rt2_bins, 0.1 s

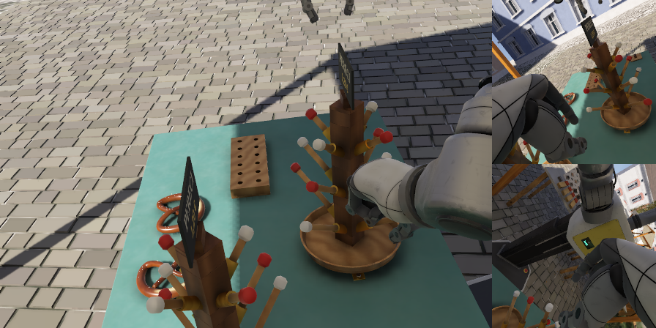R 461 -245 465, 2 43 -90, -97 24 9, 31, tips 13 18 134, 16 84 136, 6 47 80, -11 43 71. L 579 206 322, -8 -28 -96, -27 93 -25, 12, tips 15 -31 134, 16 -71 136, 7 -47 80, -11 -44 71. Base. Camera 835 669 772, -15 -83 -54, -96 25 -13

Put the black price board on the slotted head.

1 128 128 128 128 128 128 177 128 128 128 128 128 128 128 128 128 128 128 128 128 128 128 128 128 128 226 128 128 128 128 128 128 128 128 128 128 128 128 128 128 128
